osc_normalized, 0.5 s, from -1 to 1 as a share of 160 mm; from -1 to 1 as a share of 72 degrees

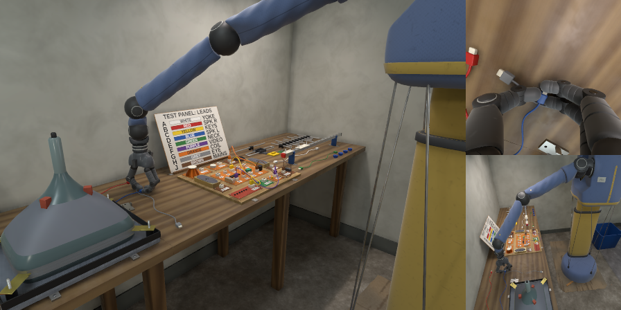R 544 -941 722, 0 0 -100, -54 84 0, 2, tips 0 -15 158, 15 4 158, -15 13 160. Base. Camera 960 194 1232, -59 -75 -29, -78 62 0

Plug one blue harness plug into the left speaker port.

[-0.001, 0.001, 0.144, 0.000, 0.000, 0.000, 1.00, 0.000, 0.010, -0.006, 0.000, -0.009, -0.001, 0.000, -0.010, -0.007, 0.000, 0.000, 0.000]
